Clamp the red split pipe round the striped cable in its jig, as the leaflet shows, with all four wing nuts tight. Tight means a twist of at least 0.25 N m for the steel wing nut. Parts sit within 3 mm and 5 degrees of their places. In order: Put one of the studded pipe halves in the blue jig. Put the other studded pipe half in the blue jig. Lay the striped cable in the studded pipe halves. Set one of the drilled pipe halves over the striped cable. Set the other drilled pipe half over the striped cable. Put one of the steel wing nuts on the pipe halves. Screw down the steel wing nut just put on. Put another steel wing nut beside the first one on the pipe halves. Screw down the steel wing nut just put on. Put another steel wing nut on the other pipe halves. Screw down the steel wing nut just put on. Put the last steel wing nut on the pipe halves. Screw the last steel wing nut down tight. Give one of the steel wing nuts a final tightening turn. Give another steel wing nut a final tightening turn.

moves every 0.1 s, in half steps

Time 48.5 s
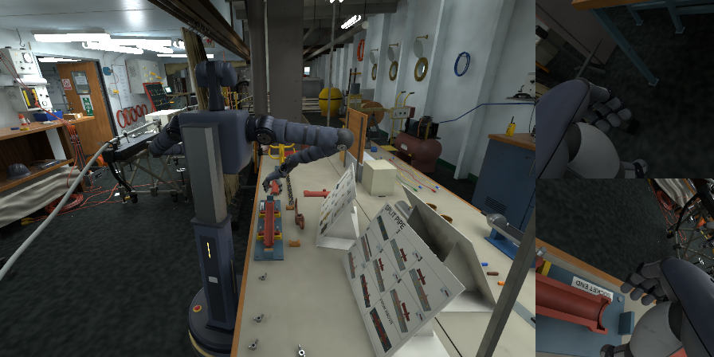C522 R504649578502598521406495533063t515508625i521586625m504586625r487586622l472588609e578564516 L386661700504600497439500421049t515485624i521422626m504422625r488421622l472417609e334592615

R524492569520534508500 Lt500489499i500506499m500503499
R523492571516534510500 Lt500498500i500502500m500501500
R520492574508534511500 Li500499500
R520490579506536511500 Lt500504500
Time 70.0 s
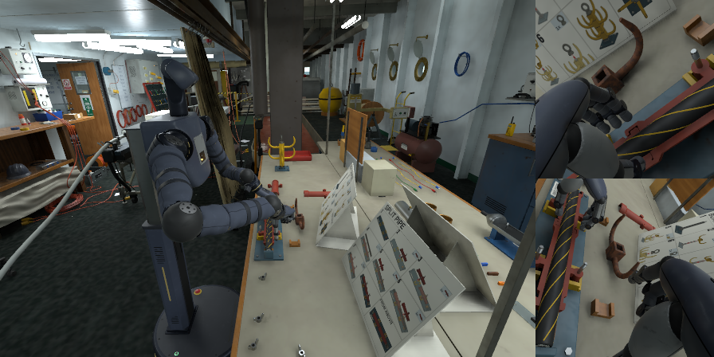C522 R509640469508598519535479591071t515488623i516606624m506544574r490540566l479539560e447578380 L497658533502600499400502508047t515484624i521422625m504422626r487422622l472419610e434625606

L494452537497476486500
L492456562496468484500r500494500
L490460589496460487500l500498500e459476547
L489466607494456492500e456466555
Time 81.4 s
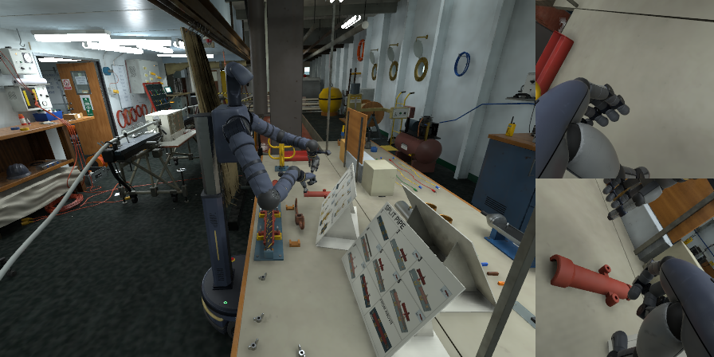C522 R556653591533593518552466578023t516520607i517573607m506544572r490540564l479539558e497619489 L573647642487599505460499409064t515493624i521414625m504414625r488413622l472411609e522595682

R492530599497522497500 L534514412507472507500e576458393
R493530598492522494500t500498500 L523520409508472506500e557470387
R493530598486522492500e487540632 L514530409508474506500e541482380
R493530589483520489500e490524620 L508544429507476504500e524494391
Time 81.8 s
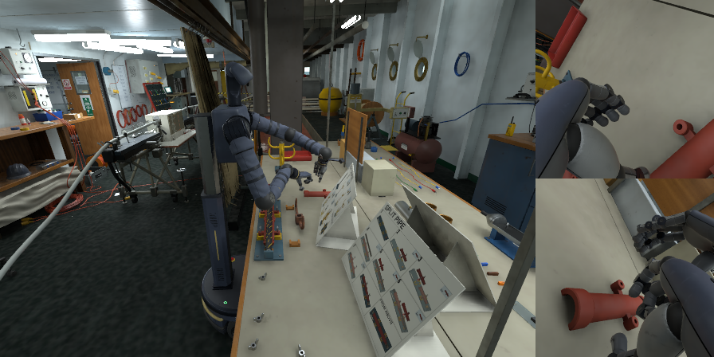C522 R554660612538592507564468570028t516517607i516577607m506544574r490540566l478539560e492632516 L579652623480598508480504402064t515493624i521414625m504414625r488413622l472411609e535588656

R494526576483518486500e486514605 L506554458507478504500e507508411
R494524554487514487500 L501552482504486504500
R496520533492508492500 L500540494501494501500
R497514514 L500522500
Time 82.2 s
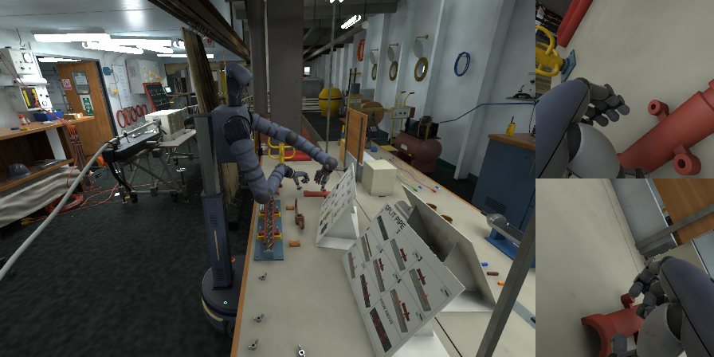C522 R554665624546589493569469566028t516517607i516577607m506544574r490540566l478539560e490634534 L579662617476597509491507401064t515493624i521414625m504414625r488413622l472411609e535591641

R499506504499500499500
hold
hold
hold
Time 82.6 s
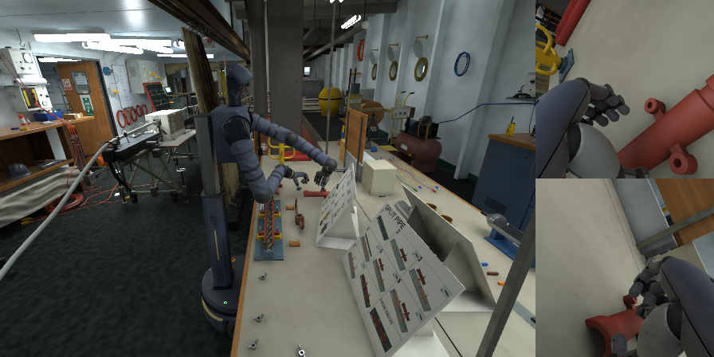C522 R554665624546588493569469566028t516517607i516577607m506544574r490540566l478539560e489634535 L579663617477597509491507401064t515493624i521414625m504414625r488413622l472411609e535591641

R504512499 L501512501
R507526499 L501526501
R507538499501502499500 L500536500
R506544500 L500536497
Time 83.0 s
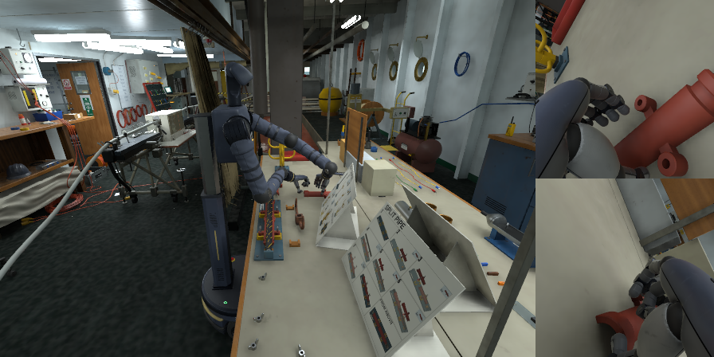C522 R555672624547588493569469565028t516517607i516577607m506544574r490540566l478539560e489634535 L579669617477597509491507401064t515493624i521414625m504414625r488413622l472411609e534593639

R513532499 L499530499
R521514499 L500522500
R524504499 L500512500
R521502499
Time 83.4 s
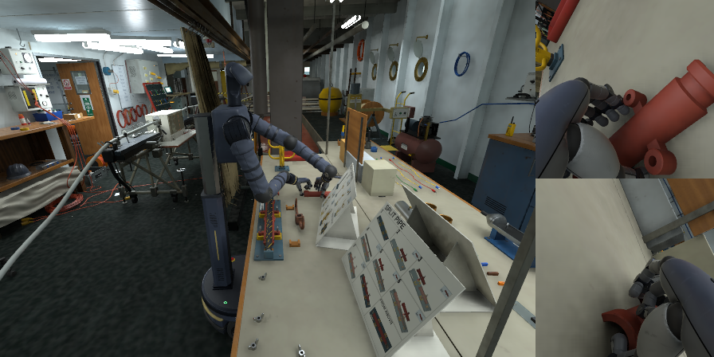C522 R559675624547588493569469565028t516517607i516577607m506544574r490540566l478539560e490634536 L579673617477597509491507401064t515493624i521414625m504414625r488413622l472411609e533596635

hold
R503496500
R503482500 Li499500500
R507468499
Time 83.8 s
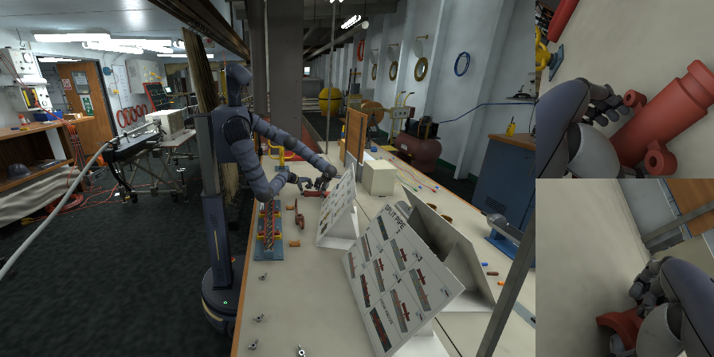C522 R561673624547588493569469565029t517516607i516577607m506544574r490540566l478539560e491634536 L579673617477597509491507401064t515493624i521414625m504414625r488413622l472411609e533596636

R510452499e518492493
R508444500
R506450500t498501499 Li501500500
R504460501t498502499
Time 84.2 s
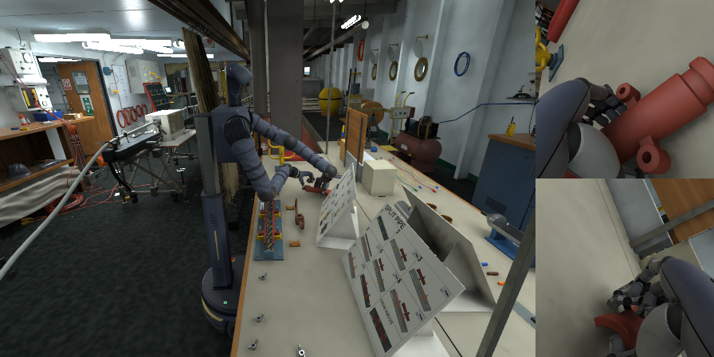C522 R563663623547588493569468565029t517516607i516577607m506544574r490540566l478539560e494632535 L580673617477597509491507401064t515493624i521414625m504414625r488413622l472411609e533595635

R501476501
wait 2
Rt498501499
hold
L500502500499500499500
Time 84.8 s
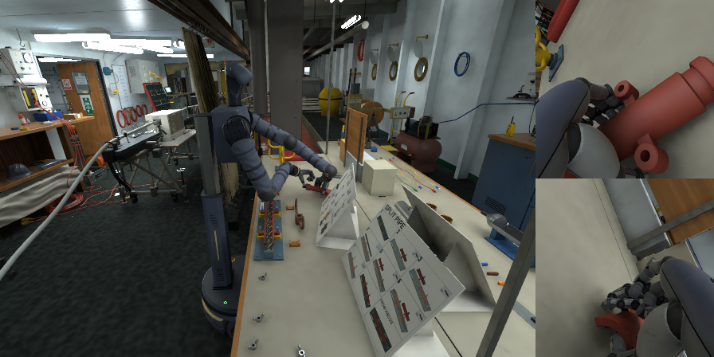C522 R563661623547588493569468565029t516517607i516577607m506544574r490540566l478539560e495632535 L579673617477597509491507401064t515493624i521414625m504414625r488413622l472411609e533595635

L501504499500500497500t500495500i500505500m500504500r500504500l500503500
Rt498502498 Lt501487500i500513500m500512500r500512500l500510500
Lm500512500r500512500l500510500
Lt502488500i500512500m500512500r500512500l500510499
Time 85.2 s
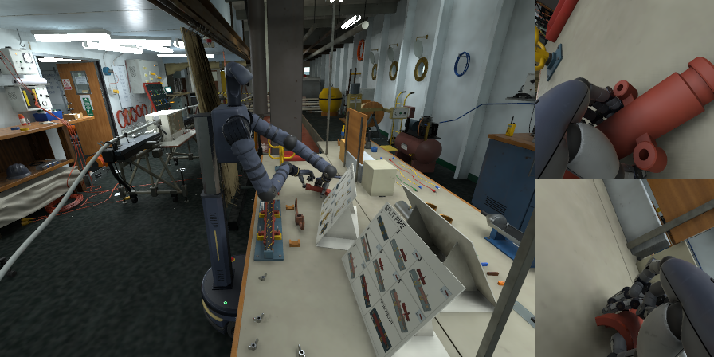C522 R563661623547588493569468565028t516517607i516577607m506544574r490540566l478539560e495632535 L580673617478597508491506401047t514485624i521424625m504423626r488423622l472420610e533595635

R500498500 L499504501t501490500i500512500m500512500r500512500l500511500
Lt501490500i500510500m500511500r500511500l500499500
Rt499500499 Lt501490500i500499500m500506500r500506500
Lt502499499i500502499m500500499r500505500l501500500
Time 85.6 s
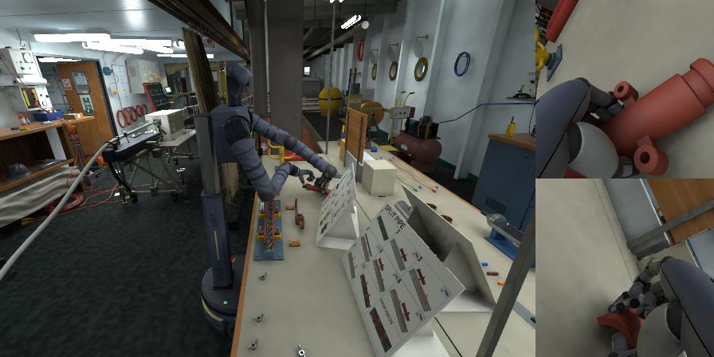C522 R563661623547588493569468565027t515518606i516577607m506544574r490540566l478539560e495632535 L580673617478597508491506401029t513477625i521432626m504436626r488434622l472422609e533595636

Lt502490498i499509498m500501499r500503499l500500499
Lt503480494i499516496m500504498r500505498
Rt500500499 Lt504474492i499517495m501506498r500505498l500501500
Ll500503500
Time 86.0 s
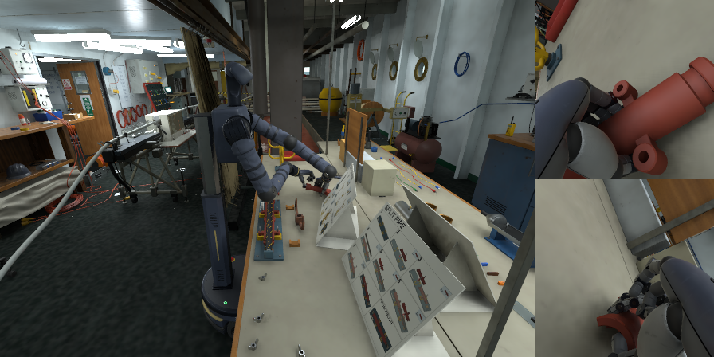C522 R563661623547588493569468565028t516517607i516577607m506544574r490540566l478539560e495632535 L580674617478597508491507401021t514473623i521434625m504438624r487436621l472423609e533596636

L499500499500500500500t503477493i499518495m500505499
Rt499500499
Ll500503500
hold
L497490500500500494500
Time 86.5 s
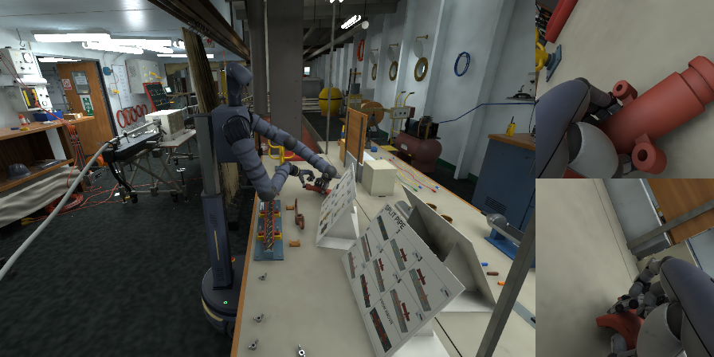C522 R563661623547588493569468565028t516517607i516577607m506544574r490540566l478539560e495632535 L580674617479597509490507401020t514472623i520434625m504440624r487436621l472424609e533596636

R494498500 L497482500499500490500
R479496501 L497472500499498487500
R463496503 L499464501500498486500
R459494501t501499500 L497464500500500486500t500477493i500519494l501502500
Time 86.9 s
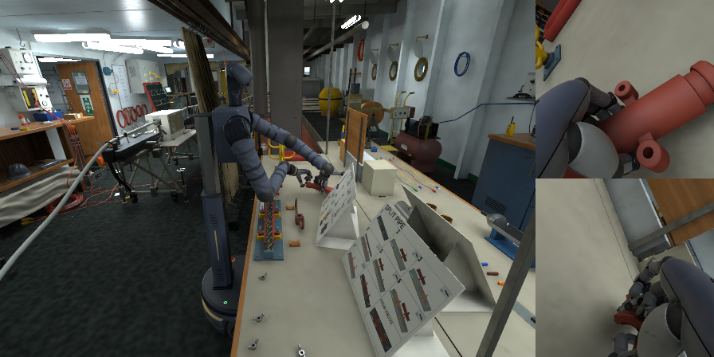C522 R558660624547588493569468565027t515518606i516577607m506544574r490540566l478539560e493633535 L580669617488599508491507401020t515472623i520434625m504441624r487438621l472426609e533595643

R463494500 L499466499500500489500
R477498500 L499476499e506488514
Le504490504
hold
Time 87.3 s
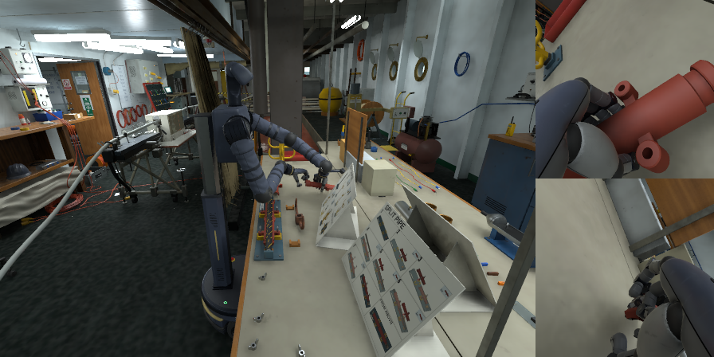C522 R554660624547588493569469565028t516517606i516577607m506544574r490540566l478539560e490634535 L580666617491599508492507401020t515472623i520434625m504441624r487438621l473426609e534593646

R499500499 L500494500
R497496500 L500492500499500499500
R497482500501502501500
R497462494504506501500e506500500 Lt499477493l500501500
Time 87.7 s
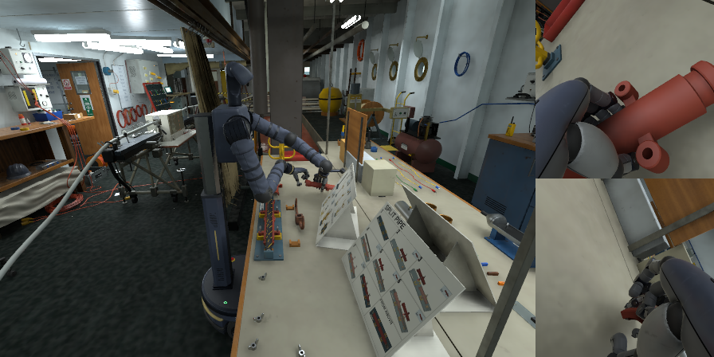C522 R554657624546589493570469564028t516517606i516577607m506544574r490540566l478539560e490634535 L580666617492599507492507401020t515472623i520434625m504441624r487438621l473426609e534593646

R497446469508510503500
R499442436513512504500
R499456402517514506500 L496492499
R497472381517516506500e470502405 L494490500500504500500
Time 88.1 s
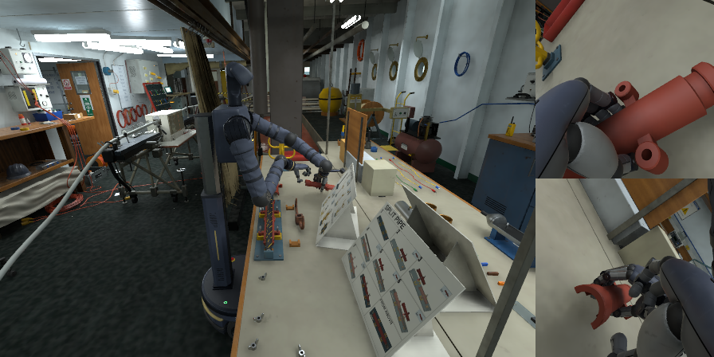C522 R554647608542591499577465553028t516517606i516577607m506544574r490540566l478539560e488635526 L579666617491599507491506401020t514472623i520434625m504441624r487438621l472426609e534593647

R497482370517518506500e465496394 L486482508500512500500
R496488368517520506500e456488391 L476472518500522497500
R494492370516520504500e450478391 L465462530500532497500
R496490371514518503500e449468393 L456454538500538500500i500518495m501503498
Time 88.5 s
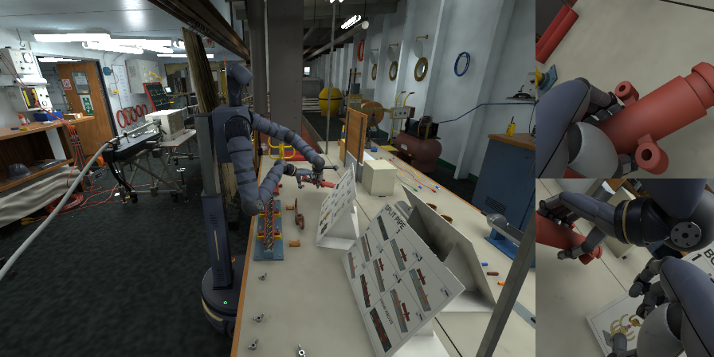C522 R553644579539592505585462537028t516517606i516577607m506544574r490540566l478539560e478632502 L574661622494599509472507404020t514472623i520434625m504441624r487438621l472426609e534591658

R497490370514518503500e449458393 L452452540500542500500
R496492368513520501500e449448395 L452452537500544500500
R496492368510520501500 L455454534500540500500
R496490371507520501500 L459458530500534500500e483464562
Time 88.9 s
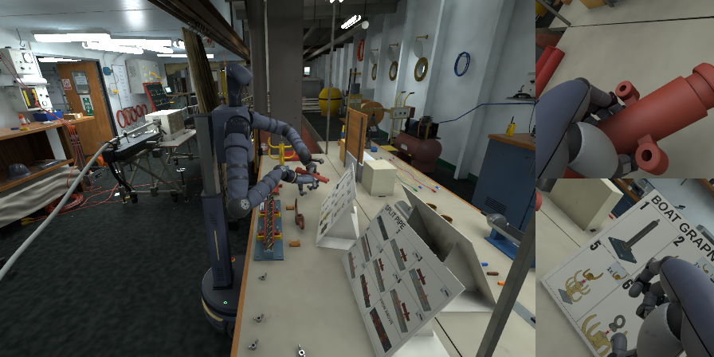C522 R553642551538592508590461521028t516517606i516577607m506544574r490540566l478539560e467620478 L564652631497599510444507418020t513473623i521434625m505441623r487437621l473425609e530584677

R496490371504522501500 L470468521501526501500e487470544
R496490371504522501500 L482478513501516501500e492482525
R499492371501522501500 L490488504e496492513
R499492371497522500500 L497492500e500496503
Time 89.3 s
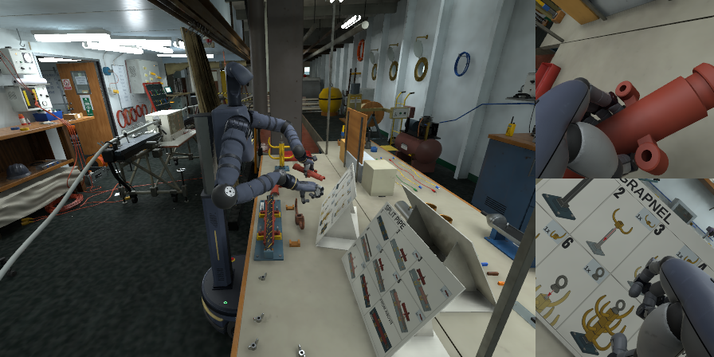C522 R552640522538592504592461505028t516517606i516577607m506544574r490540566l478539560e457601461 L560649633498599511435507424020t513473623i521434625m505441623r487437621l473425609e528580683

R496492371494524500500 L500494500500500500500e501496501
R496492371490524501500 Le500496503
R497490373489524503500e469430477
R496490374487524501500e458458494
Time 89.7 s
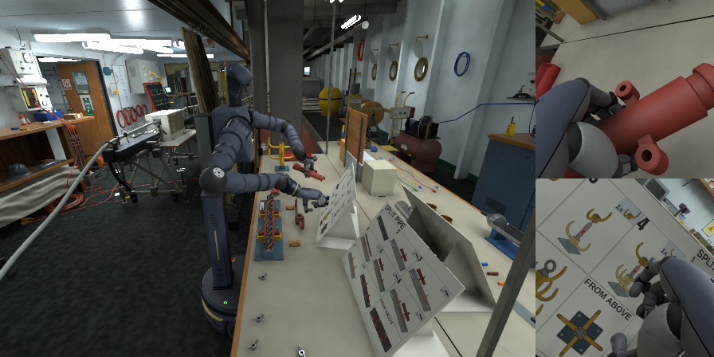C522 R552638494537593492592462491028t516517606i516577607m506544574r490540566l478539560e451581452 L561649633497599511435507424020t513473623i521434625m505441623r487437621l473425609e528580683

R494492378486524500500e458478503
R496494388484524501500e453510513
R496496419487518501500e463530520
R497498452492512500500e472530517
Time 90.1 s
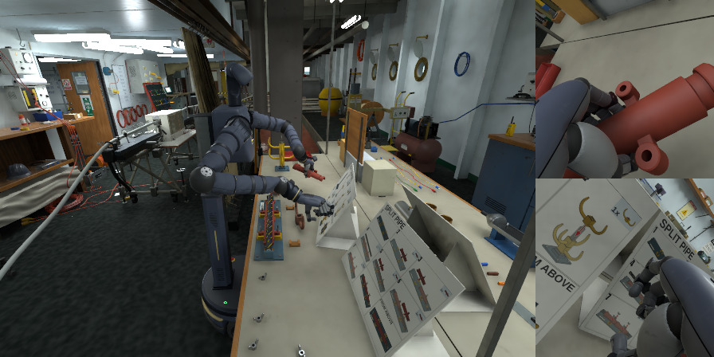C522 R551637473534591479591462482028t516517606i516577607m506544574r490540566l478539560e442581454 L561649633497599511435507424020t513473623i521434625m505441623r487437621l473425609e528580683

R497500477e486520511
hold
hold
Lt501478493
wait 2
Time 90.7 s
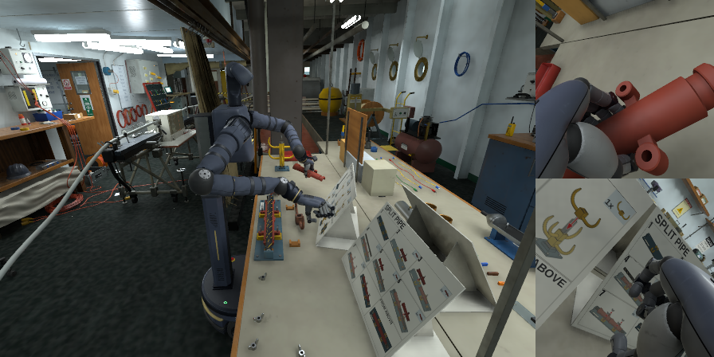C522 R551637472534591477590461481028t516517606i516577607m506544574r490540566l478539560e440583456 L561649633497599511435507424020t513473623i521435625m505441623r487437621l473425609e528580683

R496498499
L499492499
R496500499
hold
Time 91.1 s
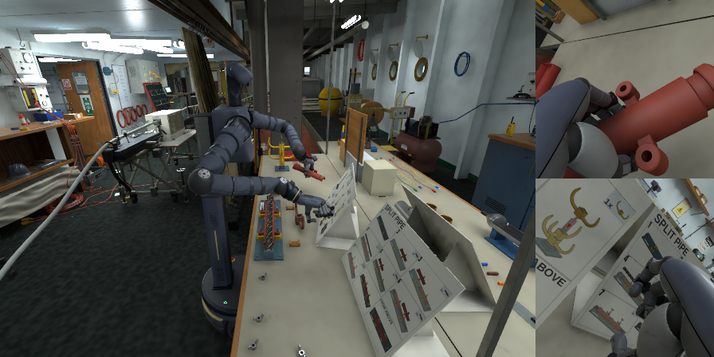C522 R551637471534591477590461481028t516517606i516577607m506544574r490540566l478539560e439583456 L561649633497599511435507424020t513473623i521435625m505441623r487437621l473425609e528580683

R499500499
hold
B497500497
B487500488
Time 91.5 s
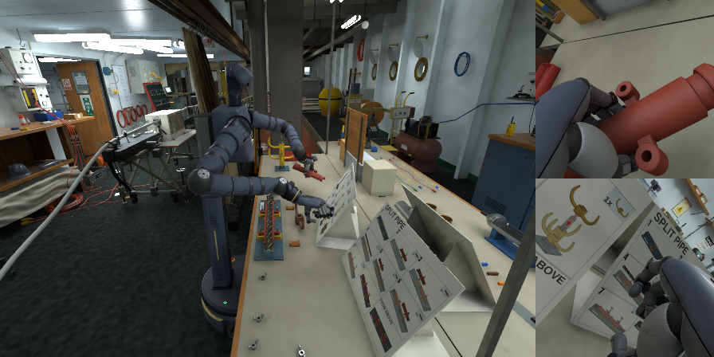C522 R550637471534591476590462480028t516517606i516577607m506544574r490540566l478539560e439583456 L560649633497599511435507424020t513473623i521435625m505441623r487437621l473425609e528580683

B473501476
R489496497 L490488496 B459501465
B449502457
R487496499 B444502451
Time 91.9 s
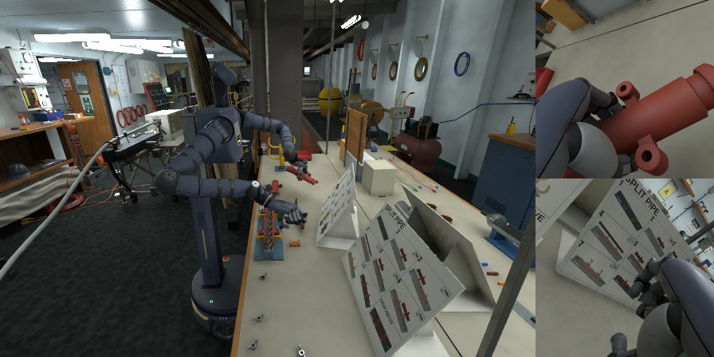C522 R516637459531591473587462470028t516517606i516577607m506544574r490540566l478539560e410583457 L545649619499599512427507432020t513473623i521435625m505441623r487437621l473425609e521580675

L497492500 B442503449
R501498501 L503496500t502478494r501502500l499502500 B443503451
B448502457
B457501466
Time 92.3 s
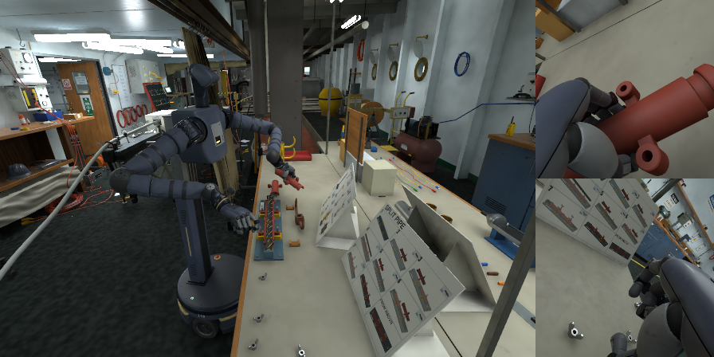C522 R473637452527591469582461458028t516517606i516577607m506544574r490540566l478539560e366583465 L525649605501599512418507443020t514473623i521435625m505441623r488437621l472425609e509580663

L500494503 B469501474
B484501485
R510502501 L508498500
R511504500 L510500501499500501500
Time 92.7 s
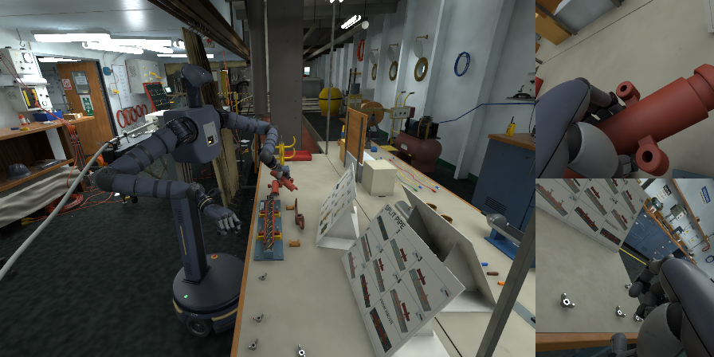C522 R462637451526591468580461455028t516517606i516577607m506544574r490540566l478539560e351583469 L520649602501599512416507447020t514473623i521435625m505441623r488437621l472425609e504580660

hold
hold
hold
R494498500 L496490499i499517495m499501500r500503499l501502500
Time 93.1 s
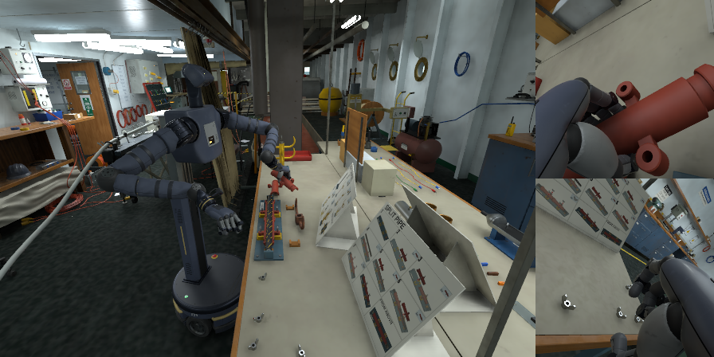C522 R463637451526591468580461455028t516517606i516577607m506544574r490540566l478539560e352583469 L520649603501599511416507446020t514473623i521435625m505441623r488437621l472425609e504580661

hold
hold
hold
hold
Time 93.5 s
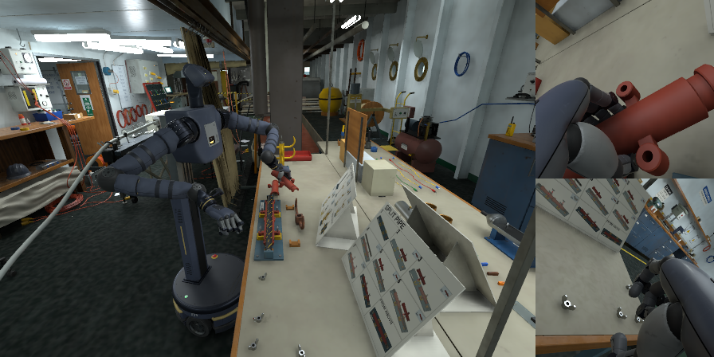C522 R463637451526591468580461455028t516517606i516577607m506544574r490540566l478539560e352583469 L520649603501599511416507446021t514473623i521435625m504441623r488438621l473425609e504580660

L493492496499502499500 B500500500
L489494486499506499500
L476500462499516496500
L463504435497526492500
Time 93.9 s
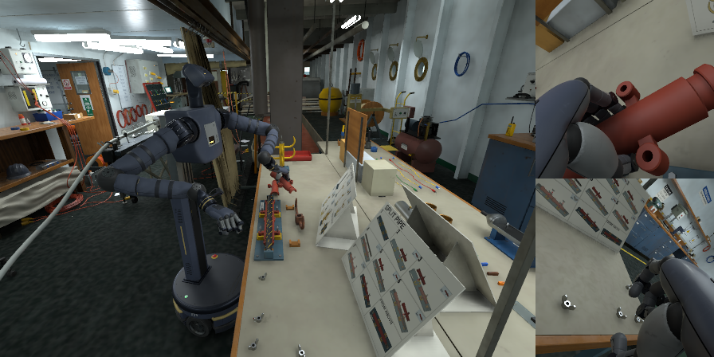C522 R463637451526591468580461455028t516517606i516577607m506544574r490540566l478539560e352583469 L517650597504599510412508454021t514473623i521435625m504441623r488438621l473425609e504581658

L450506414496534490500e506516435
L445506402494540489500e504514425
L442508394492544492500e500514424
L442512391489546497500e496512428
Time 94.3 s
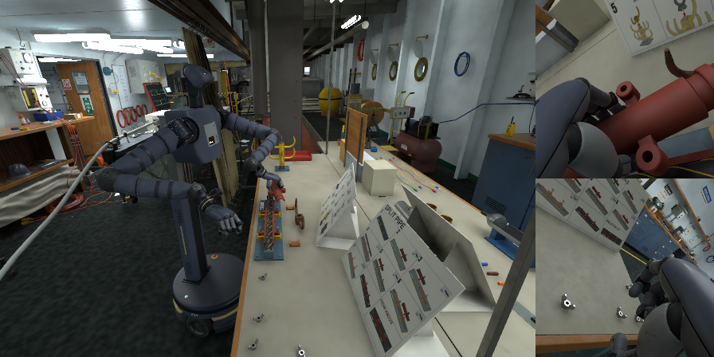C522 R463637451526591468580461455028t516517606i516577607m506544574r490540566l478539560e352583469 L505653574513599503402513483021t514473623i521435625m504441623r488438621l473425609e505585642

L448512402489542503500e494508441
L458514421492534506500e494506455
L473516451494522506500e493508473
L486514477496510504500e494508489
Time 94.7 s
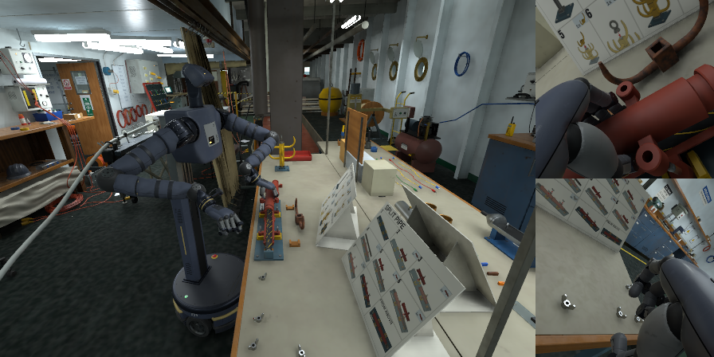C522 R463637451526591468580461455028t516517606i516577607m506544574r490540566l478539560e352583469 L498658559509599496401509504021t514473623i521435625m504441623r488438621l473425609e503587631

L494506494e499504499
L499498501
hold
hold
hold
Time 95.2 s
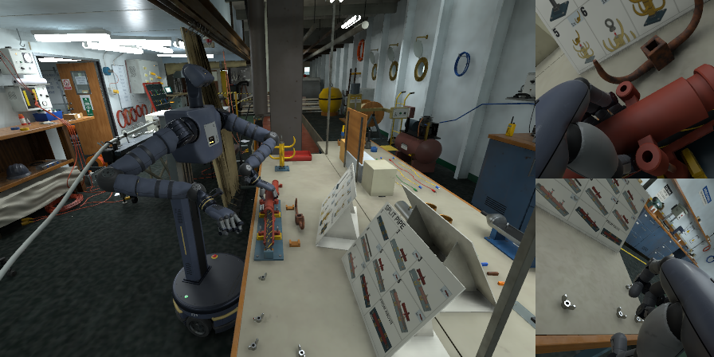C522 R463637451526591468580461455028t516517606i516577607m506544574r490540566l478539560e352583469 L497659559509599495400509504021t514473623i521435625m504441623r488438621l473425609e503588631

L500496503497498500500
L501500504496494501500
L500504503
L499506501
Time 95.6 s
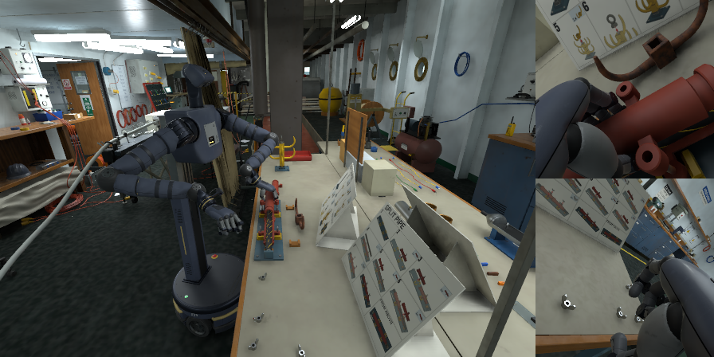C522 R463637451526591468580461455028t516517606i516577607m506544574r490540566l478539560e352583469 L498661559508599493400508501021t514473623i521435625m504441623r488438621l473425609e502589632

L499506501
L500504500
L500504500m501502499r500502500l499501500
L497504500
